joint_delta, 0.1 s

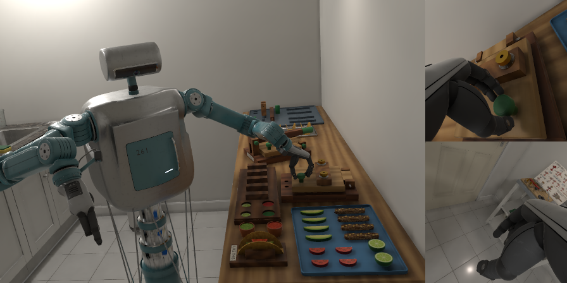R joints 80 63 -58 95 -115 76 -134, 563 -375 275, 3 16 -99, 97 -25 -1, 29, tips 15 17 124, 15 77 125, 6 43 74. L joints 22 56 -18 109 21 -105 88, 430 480 94, -1 2 -100, -32 -95 -1, 36, tips 15 -21 124, 24 -72 125, 7 -72 125. Torso joints 367. Base. Camera 1396 -576 734, -79 53 -31, 58 80 -11

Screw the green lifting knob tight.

R500500500500500500500499t500500500m500500500 L500500500499501501499498t501501500i500503500m499504500 B500500500
